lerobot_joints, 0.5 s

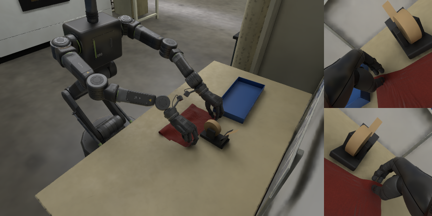R joints 83 10 -85 42 36 -40 56, 785 -104 822, 31 0 -95, 95 0 31, 9, tips 15 35 124, 25 58 126, 6 60 125, -10 41 61, -21 40 56. L joints 82 10 -84 40 37 -38 52, 791 117 822, 31 0 -95, -95 0 -31, 9, tips 15 -34 124, 24 -57 127, 7 -60 125, -10 -41 62, -22 -40 54. Torso joints 224. Base. Camera 1105 -717 1592, -48 60 -64, 78 63 0
{"right_j1.pos": 82.5, "right_j2.pos": 10.1, "right_j3.pos": -85.0, "right_j4.pos": 42.0, "right_j5.pos": 35.5, "right_j6.pos": -39.6, "right_j7.pos": 56.0, "right_grip.pos": 10, "right_thumb_x.pos": 15.0, "right_thumb_y.pos": 34.8, "right_thumb_z.pos": 124.0, "right_index_x.pos": 24.5, "right_index_y.pos": 58.1, "right_index_z.pos": 126.0, "right_middle_x.pos": 6.1, "right_middle_y.pos": 60.0, "right_middle_z.pos": 125.2, "right_ring_x.pos": -9.7, "right_ring_y.pos": 40.8, "right_ring_z.pos": 60.7, "right_little_x.pos": -21.1, "right_little_y.pos": 39.9, "right_little_z.pos": 55.8, "left_j1.pos": 82.4, "left_j2.pos": 10.2, "left_j3.pos": -83.7, "left_j4.pos": 39.5, "left_j5.pos": 37.3, "left_j6.pos": -38.1, "left_j7.pos": 52.2, "left_grip.pos": 10, "left_thumb_x.pos": 15.0, "left_thumb_y.pos": -34.3, "left_thumb_z.pos": 123.9, "left_index_x.pos": 24.1, "left_index_y.pos": -57.4, "left_index_z.pos": 127.0, "left_middle_x.pos": 6.6, "left_middle_y.pos": -59.8, "left_middle_z.pos": 125.1, "left_ring_x.pos": -10.0, "left_ring_y.pos": -41.1, "left_ring_z.pos": 61.8, "left_little_x.pos": -21.8, "left_little_y.pos": -40.1, "left_little_z.pos": 54.2, "t1.pos": 223.8, "forward.pos": 0.0, "left.pos": 0.0, "turn_left.pos": 0.0}

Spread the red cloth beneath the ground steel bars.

{"right_j1.pos": 81.3, "right_j2.pos": 7.2, "right_j3.pos": -85.2, "right_j4.pos": 36.0, "right_j5.pos": 25.5, "right_j6.pos": -32.7, "right_j7.pos": 63.2, "right_grip.pos": 32, "right_thumb_x.pos": 15.0, "right_thumb_y.pos": 23.9, "right_thumb_z.pos": 124.4, "right_index_x.pos": 23.7, "right_index_y.pos": 69.3, "right_index_z.pos": 125.2, "right_middle_x.pos": 5.8, "right_middle_y.pos": 69.4, "right_middle_z.pos": 125.2, "right_ring_x.pos": -9.7, "right_ring_y.pos": 40.7, "right_ring_z.pos": 64.8, "right_little_x.pos": -21.3, "right_little_y.pos": 39.7, "right_little_z.pos": 58.6, "left_j1.pos": 81.3, "left_j2.pos": 7.2, "left_j3.pos": -83.9, "left_j4.pos": 33.3, "left_j5.pos": 27.4, "left_j6.pos": -30.4, "left_j7.pos": 59.5, "left_grip.pos": 32, "left_thumb_x.pos": 14.9, "left_thumb_y.pos": -23.9, "left_thumb_z.pos": 124.4, "left_index_x.pos": 24.2, "left_index_y.pos": -69.8, "left_index_z.pos": 125.5, "left_middle_x.pos": 6.3, "left_middle_y.pos": -69.0, "left_middle_z.pos": 125.2, "left_ring_x.pos": -10.0, "left_ring_y.pos": -41.2, "left_ring_z.pos": 65.4, "left_little_x.pos": -21.4, "left_little_y.pos": -39.5, "left_little_z.pos": 58.6, "t1.pos": 223.7, "forward.pos": 0.1, "left.pos": 0.2, "turn_left.pos": 0.0}
